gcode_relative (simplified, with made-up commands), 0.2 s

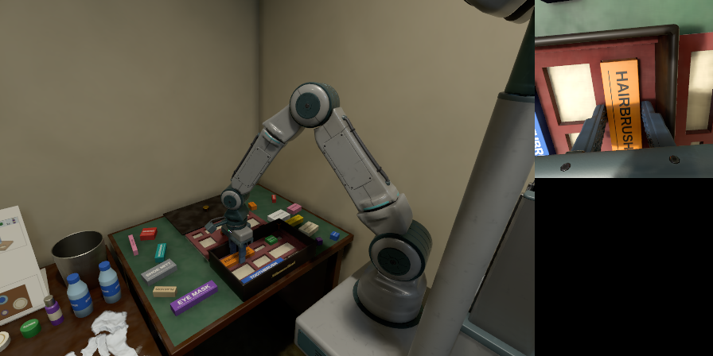R 483 166 28, 0 0 -100, 100 1 0, 40. Base. Camera -130 566 638, 69 -59 -41, -64 -77 2

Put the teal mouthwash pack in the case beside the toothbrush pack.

G91 G1 X0.0 Y0.3 Z10.6 A0.0 B0.0 C0.0 S49.7
